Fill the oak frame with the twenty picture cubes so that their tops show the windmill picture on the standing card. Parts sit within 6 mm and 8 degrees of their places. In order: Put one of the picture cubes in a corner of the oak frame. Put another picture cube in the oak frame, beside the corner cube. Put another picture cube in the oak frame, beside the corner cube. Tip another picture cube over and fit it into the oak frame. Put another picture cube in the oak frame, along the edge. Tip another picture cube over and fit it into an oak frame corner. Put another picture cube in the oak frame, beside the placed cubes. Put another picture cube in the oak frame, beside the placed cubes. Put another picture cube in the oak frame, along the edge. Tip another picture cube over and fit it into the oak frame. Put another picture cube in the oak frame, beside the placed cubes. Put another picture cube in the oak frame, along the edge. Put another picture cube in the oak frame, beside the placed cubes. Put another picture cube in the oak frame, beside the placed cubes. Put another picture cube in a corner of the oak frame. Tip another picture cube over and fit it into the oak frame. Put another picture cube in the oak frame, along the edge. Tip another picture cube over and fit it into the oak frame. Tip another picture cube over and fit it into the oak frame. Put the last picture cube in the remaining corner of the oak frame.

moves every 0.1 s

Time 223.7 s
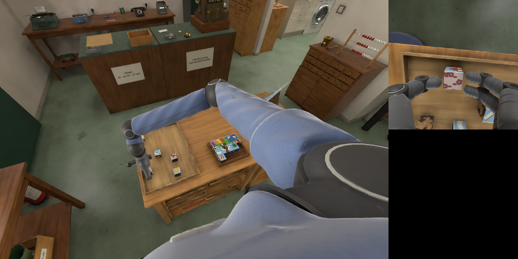C550 R432725356500600500459500591045t500466659i515533661m485533660e529602387 E472550

hold
Rt500506500i500495500m500495500
Rt500512500i500487500m500488500
Rt500502499i500499499m500499499
Rt500502499i500499499m500499499
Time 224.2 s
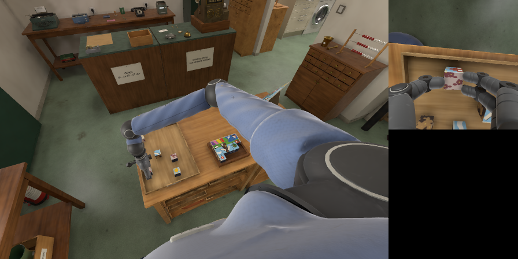C550 R432725356500600500459500591034t500472659i515528661m485528661e529602387 E472550

R500499499t500502498i500500498m500500498
Rt500503499i500498499m500498499
hold
R500494499t500503500i500497500m500498500
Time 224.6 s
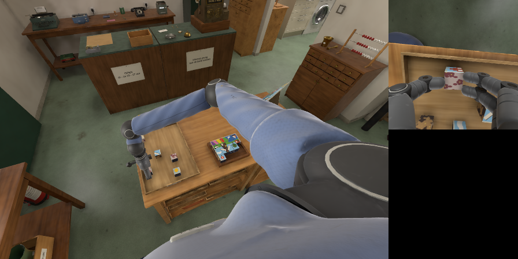C550 R432725356500600500459500591033t500472658i515528659m485528659e529602387 E472550

R500488499
R500479503500501500500t500503499i500497499m500497499e502486506
R502471508500503500500t500504499i500496499
R505468516499506501500t500504498m500496499
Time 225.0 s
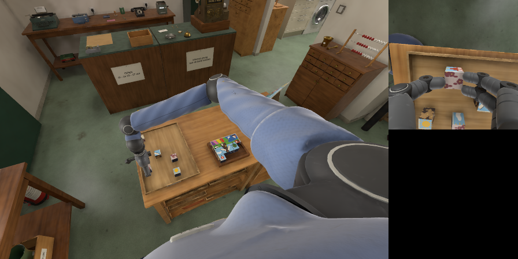C550 R433716358500600500461500592032t500473658i515528660m485528660e531597389 E472550

R508473522498508503500t500505498e527483510
R509482529497510510500t500506497i500495498m500495498e547485510
R511490532495511516500m500495498e568496505
R513496532495511520500e581509497
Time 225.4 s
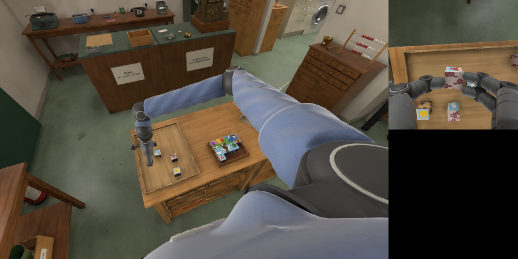C550 R437708370486599496475500597032t500473659i515527660m485527660e551591393 E472550

R512498529496511522500e584514490
R512499528496510523500
R512500530497510526500
R512501531499512529500
